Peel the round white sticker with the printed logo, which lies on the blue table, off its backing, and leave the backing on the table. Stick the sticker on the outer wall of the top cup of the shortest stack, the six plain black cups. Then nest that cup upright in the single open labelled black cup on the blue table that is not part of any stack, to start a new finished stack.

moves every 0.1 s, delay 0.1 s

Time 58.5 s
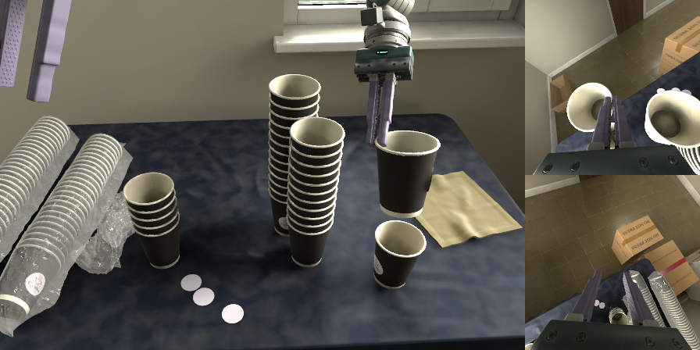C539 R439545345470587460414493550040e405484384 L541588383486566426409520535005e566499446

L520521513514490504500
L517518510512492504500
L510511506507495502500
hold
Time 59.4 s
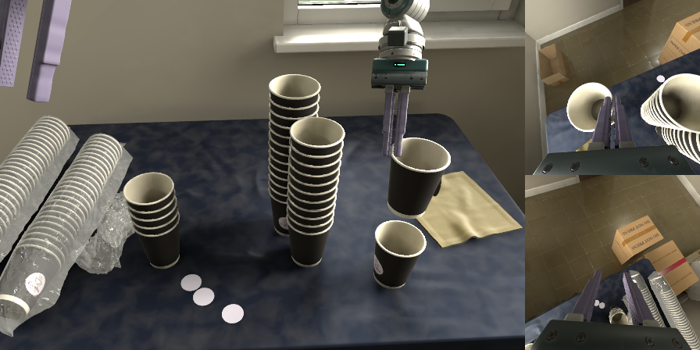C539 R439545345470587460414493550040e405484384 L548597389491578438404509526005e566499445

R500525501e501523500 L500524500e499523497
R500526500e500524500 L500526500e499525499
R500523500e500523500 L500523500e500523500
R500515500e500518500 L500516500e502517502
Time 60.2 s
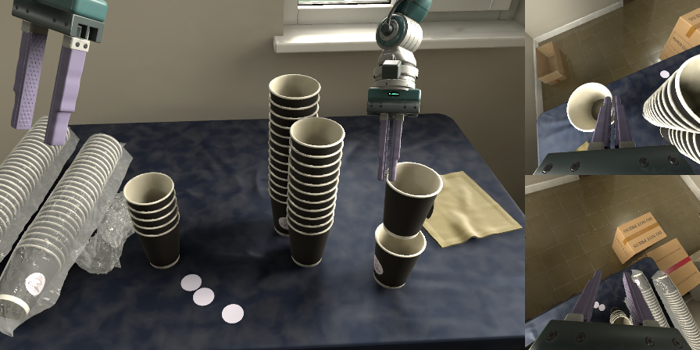C539 R439557345470587460414493550040e405496384 L548609388491578438404509525005e566511444

hold
L501507501
L503514501
L502520500
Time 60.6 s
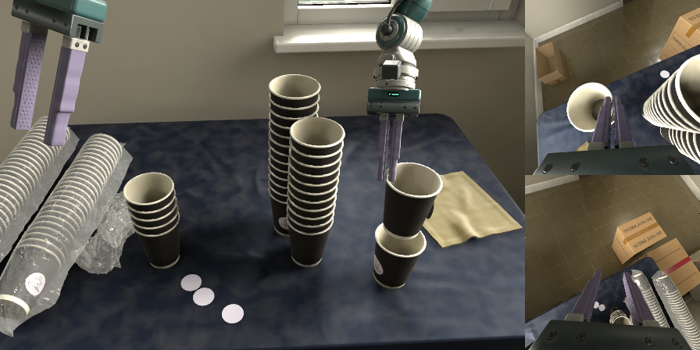C539 R439557345470587460414493550040e405496384 L548609389491578438404509526005e566512444

L501523500
L500525500
L501526501
L501525500
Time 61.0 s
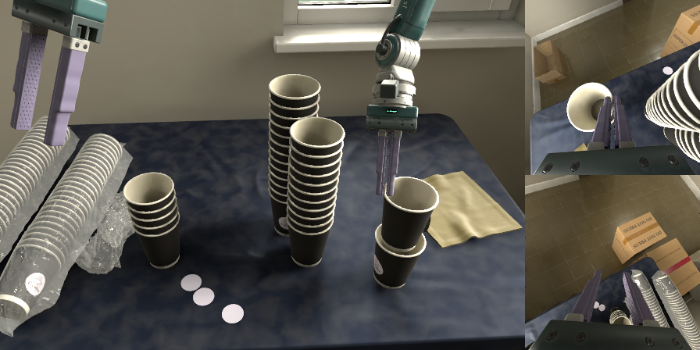C539 R439557345470587460414493550040e405496384 L549618389491578438404509526005e563519442

L501523500
L500520500
L501517501
L501515500
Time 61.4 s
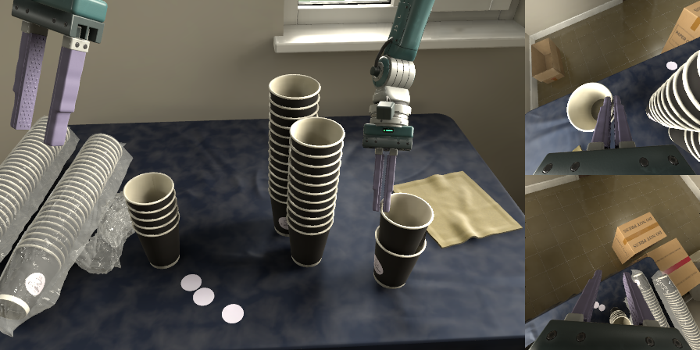C539 R439557345470587460414493550040e405496384 L549627389491578438404509526005e559527440

L501513500
L501512500
L501511500
L501510500
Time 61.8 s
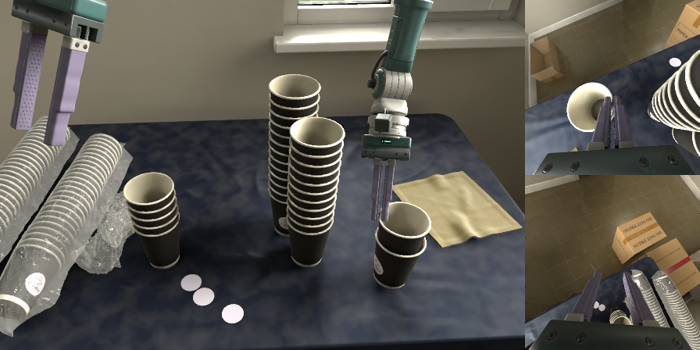C539 R439557345470587460414493550040e405496384 L549632389491578438404509526005e555531439

L501510500
L501508500
L500507499
L500506499
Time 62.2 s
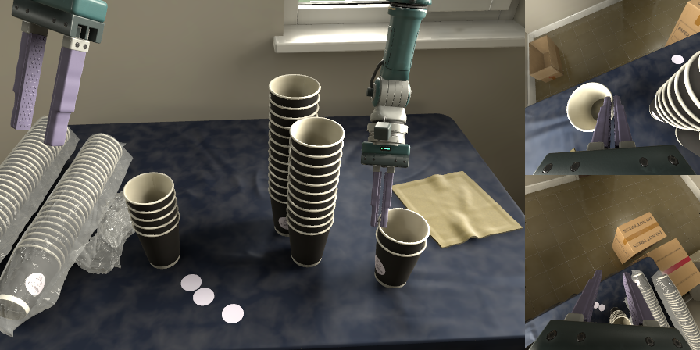C539 R439557345470587460414493550040e405496384 L549636389491578438404509526005e552535438

hold
L500502500
L501501500
hold
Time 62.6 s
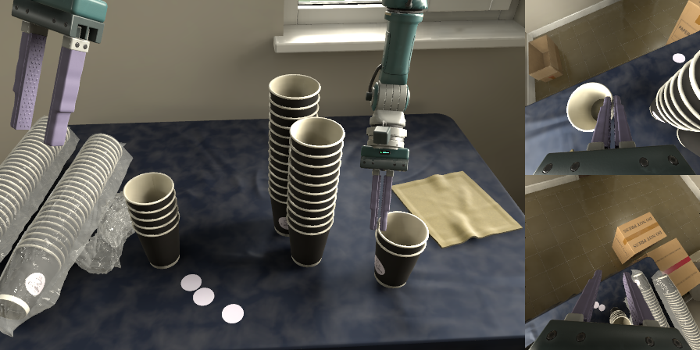C539 R439557345470587460414493550040e405496384 L549637388491578438404509526005e551536437

hold
hold
L500502500
L500503500
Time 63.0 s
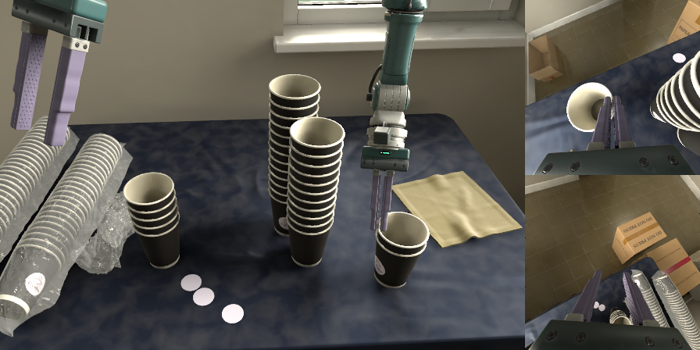C539 R439557345470587460414493550040e405496384 L550638388491578438404509526005e550537437

L500504500
L500505500
hold
hold
